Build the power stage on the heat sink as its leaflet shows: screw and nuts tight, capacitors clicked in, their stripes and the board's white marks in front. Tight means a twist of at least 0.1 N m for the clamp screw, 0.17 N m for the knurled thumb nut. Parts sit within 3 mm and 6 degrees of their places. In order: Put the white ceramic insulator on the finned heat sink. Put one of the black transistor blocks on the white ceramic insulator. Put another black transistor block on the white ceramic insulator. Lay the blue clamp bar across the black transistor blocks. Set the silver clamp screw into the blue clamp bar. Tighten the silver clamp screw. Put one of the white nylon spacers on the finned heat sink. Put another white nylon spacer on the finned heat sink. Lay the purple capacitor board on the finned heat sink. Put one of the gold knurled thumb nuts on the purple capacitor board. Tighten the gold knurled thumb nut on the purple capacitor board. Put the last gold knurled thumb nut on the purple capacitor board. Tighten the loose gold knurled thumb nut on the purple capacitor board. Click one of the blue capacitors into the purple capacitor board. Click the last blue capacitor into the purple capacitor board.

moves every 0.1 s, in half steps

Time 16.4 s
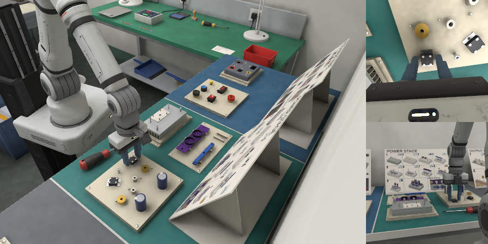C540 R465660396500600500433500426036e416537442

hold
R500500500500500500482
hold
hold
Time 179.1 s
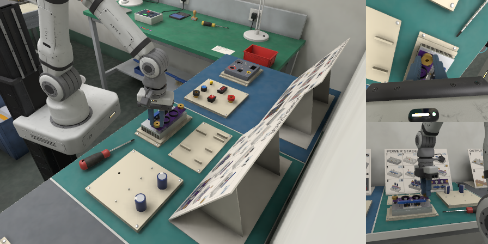C540 R482649427500600499404500528023e414534456

R500500500500624500500
R500500500500624500500
R500500500500622500500
R500500500500622500500
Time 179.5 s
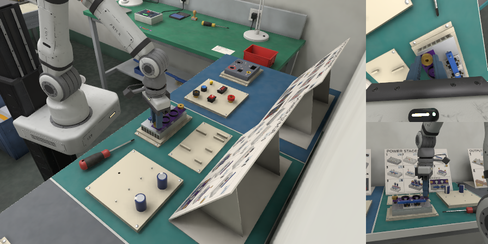C540 R482649427500600500448500586023e414534456

R500500500500614500510
R500500500500576500508
R500500500500532500500
hold
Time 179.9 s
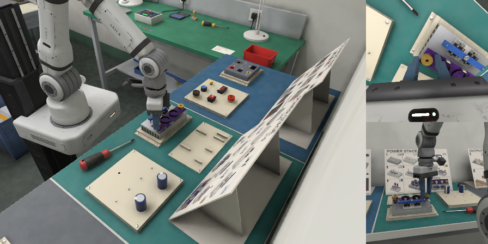C540 R482649427500600500501500600031e414534456

R500500500500492500500
R500498500500452500500
R500496500500408500500
R500496500500384500500
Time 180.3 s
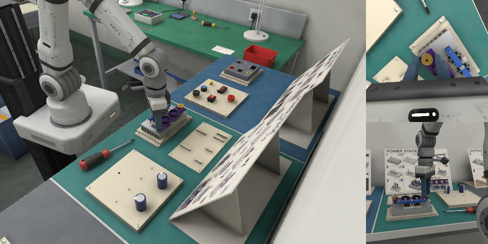C540 R482649427500600500461500592031e414534456

R500498500500378500500
R500500500501378499500
R500500500501378499500
R500500500500378500500
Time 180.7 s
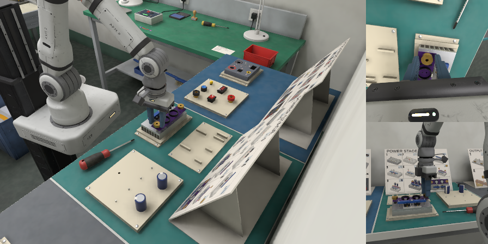C540 R482649427500600500409500542031e414534456

R500498500500378500500
R500500500500378500500
R500500500501378499500
R499500501500378500500
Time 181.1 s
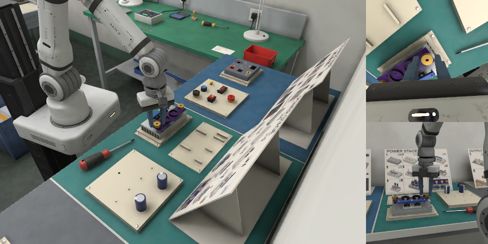C540 R483649428500600500413500450031e414534456

R500498500500378500500
R500500500500378500500
R500500500501378499500
R500500500500378500500
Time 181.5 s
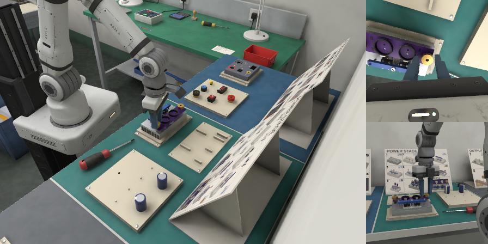C540 R482649428501600500479500402031e414534456

R500498500500378500500
R500500500500378500500
R500500500500378500500
R500500500500378500500
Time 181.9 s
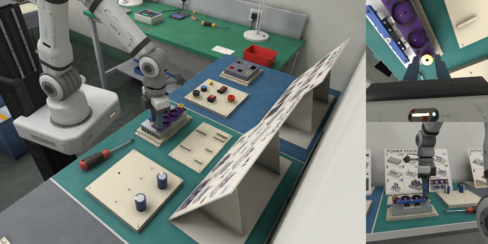C540 R482648427500600500560500420031e414534456

R500500500500376500500
R500500500501378499500
R500500500501378499500
R500498500500378500500
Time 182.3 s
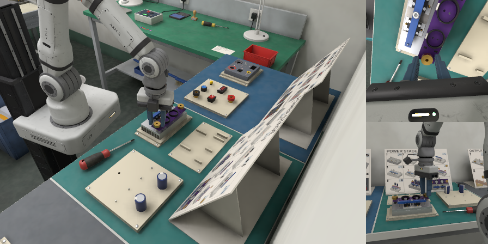C540 R482649428500600500600500491031e414534456

R500500500500378500500
R500500500500378500500
R499502499501386499486
R500502500501424499500
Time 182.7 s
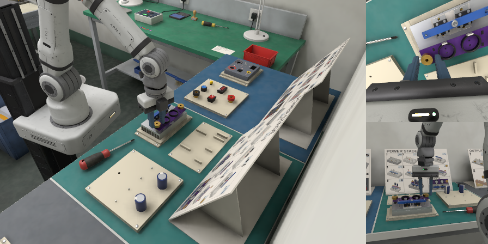C540 R482649427500600500580500560031e414534456

R500500500500468500500
hold
hold
hold
hold
R500498500500500500504
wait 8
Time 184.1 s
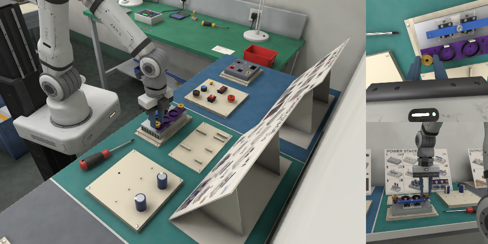C540 R482649427499600500571500570024e414534456

R499498501500548500500
R499498501500594500500
R499498501500620500500
R499498501500622500500
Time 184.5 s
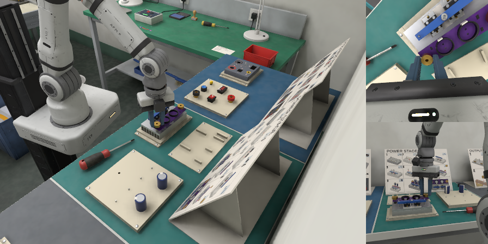C540 R482649427500600500596500527024e414534456

R499498501500622500500
R499498501499622501500
R499498501499622501500
R499498501500622500500
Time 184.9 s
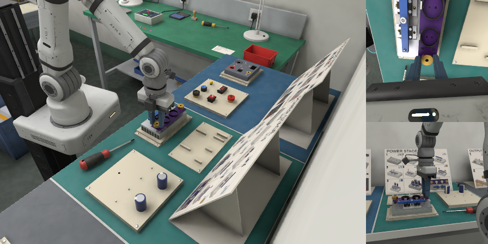C540 R482649427500600500589500455024e414534456

R499498501500622500500
R499498501500622500500
R499498501501622501500
R499498501500624500500
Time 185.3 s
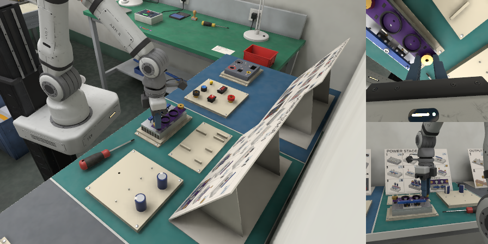C540 R482649427500600500515500401024e414534456

R499498501500624500500
R499498501500622500500
R499498501501622501500
R499498501501622501500
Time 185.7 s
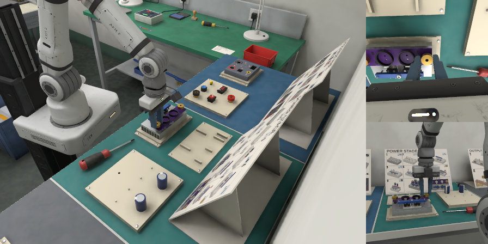C540 R482649427501600500444500417024e414534456

R499498501501622501500
R499498501500622500500
R499498501500622500500
R499498501499622501500
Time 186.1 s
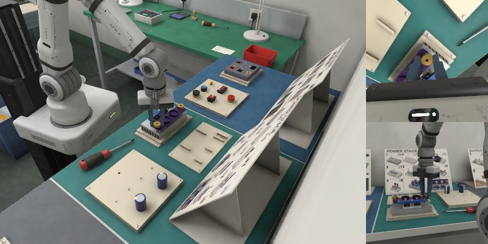C540 R482649427501600500400500497024e414534456

R499498501500622500500
R499498501500622500500
R499498501500624500500
R499498501501624501500
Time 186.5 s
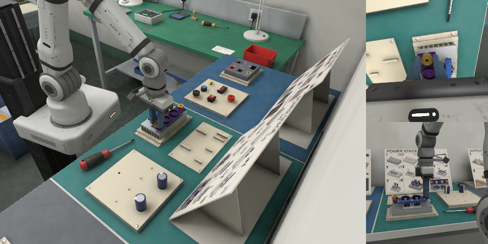C540 R482649427500600500432501573024e414534456

R499498501501622501500
R499498501500614500510
R499498501499576501507
hold
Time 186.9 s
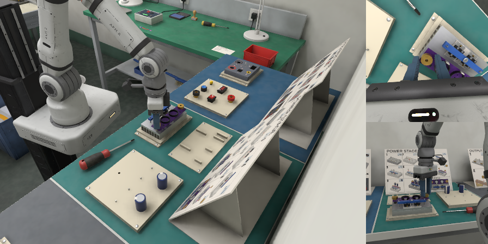C540 R482649428500600500498500600034e414534456

hold
R501500499500492500500
R500496500501454499500
R500496500501410499500
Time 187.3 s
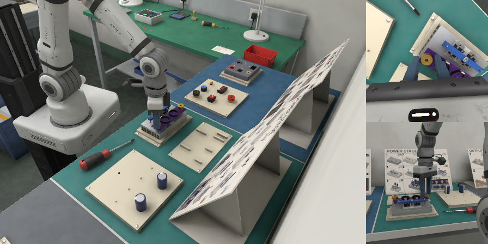C540 R482649428500600500490500599031e414534456

R500496500501384499500
R500498500500378500500
R500500500500376500500
R500500500500376500500
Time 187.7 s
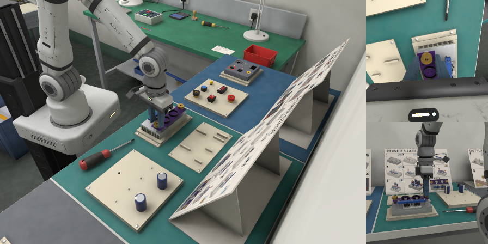C540 R482648428500600500420500560031e414534456

R500500500500378500500
R500500500501378499500
R500500500501378499500
R500500500500378500500
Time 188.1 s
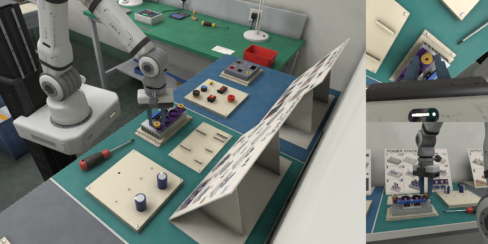C540 R482648428501600500402501480031e414534456

R500500500500378500500
R500500500500378500500
R499498499500378500500
R500498500500378500500
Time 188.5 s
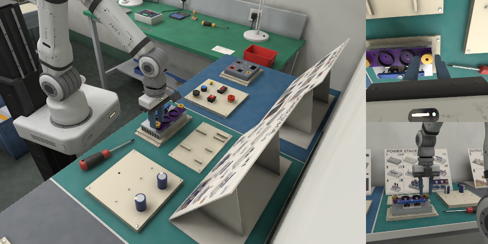C540 R482648427500600500450500413031e414534456

R500500500500378500500
R500500500500378500500
R500500500500378500500
R500500500501378499500
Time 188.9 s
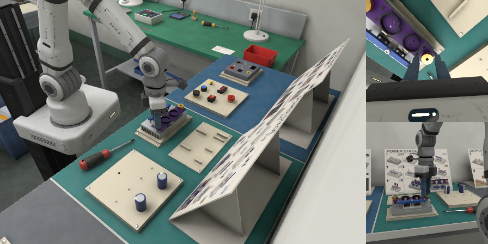C540 R482648428500600500532500405031e414534456

R500500500501378499500
R500500500500378500500
R500498500500378500500
R500500500500378500500
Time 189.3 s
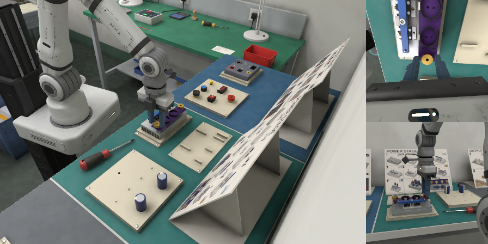C540 R482648428500600500592500461031e414534456

R499500499500378500500
R499500501500378500500
R500500500501378499500
R500502500501384499500
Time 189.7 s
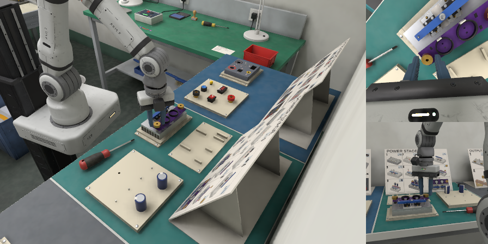C540 R482648428500600500590500543031e414534456

R500502500500424500500
R500502500500468500469
R500500500
hold
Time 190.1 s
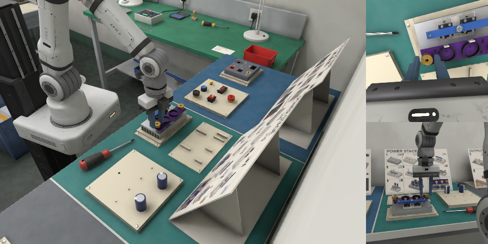C540 R482649427500600500571500571025e414534456

hold
hold
hold
R500498500500544500500
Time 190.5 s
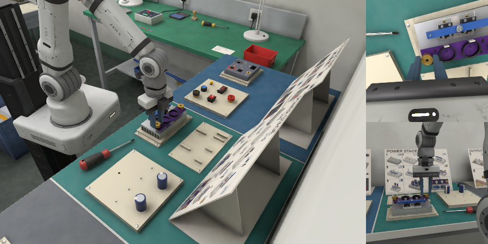C540 R482649427500600500572500569024e414534456

R500498500500588500500
R500498500499614501500
R500498500499614501500
R500498500499614501500
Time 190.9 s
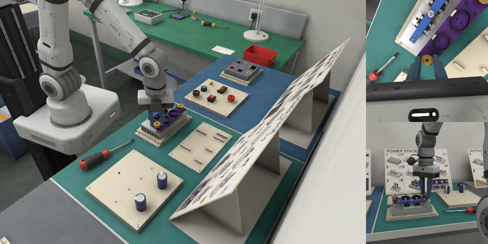C540 R482649428500600500600500500024e414534456

R500498500499614501500
R500498500499616501500
R500498500500616500500
R500498500500616500500
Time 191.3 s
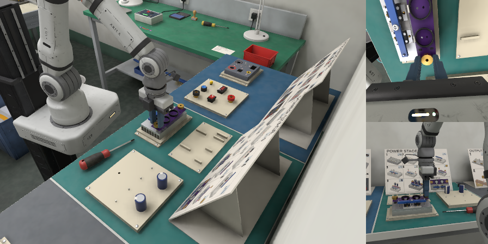C540 R482649427500600500577500436024e414534456

R499498501500614500500
R499498501500614500500
R499498501500614500500
R499498501501616501500
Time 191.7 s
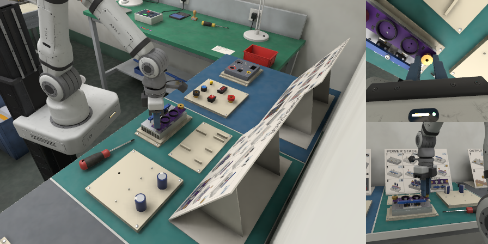C540 R483649427501600500509500400024e414534456

R499498501501616501500
R499498501501614501500
R499498501500610500500
R499498501500588500500
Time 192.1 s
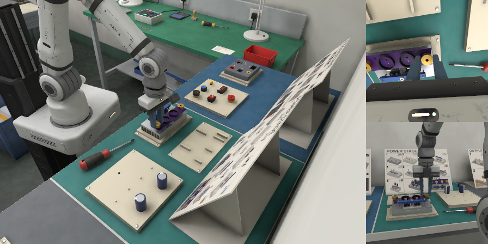C540 R483649427501600500429500429024e414534456

R499498501500564500500
R499498501501548501500
R499498501501544501500
R499498501500544500500
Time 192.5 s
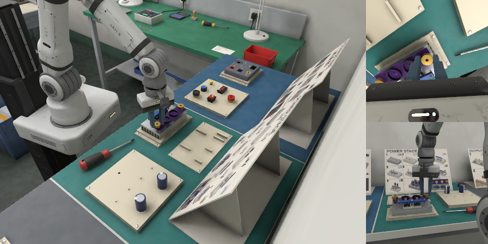C540 R482649427500600500409500457024e414534456

R499498501500544500500
R499498501500544500500
R499498501501544501500
R499498501500544500500
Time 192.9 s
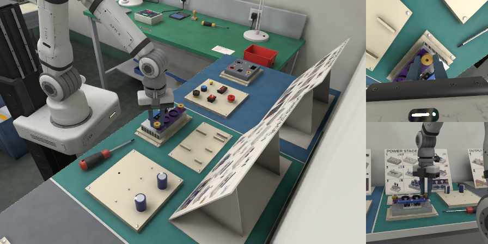C540 R482649427500600500401500483024e414534456

R499498501500544500500
R499498501500544500500
R499498501501544501500
R499498501500546500500
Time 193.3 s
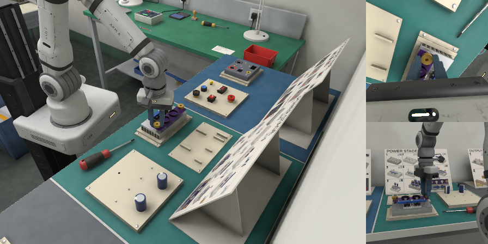C540 R482649428500600500401500514024e414534456

R500498500500546500500
R500498500500544500500
R500498500499544501500
R499498499499544501500
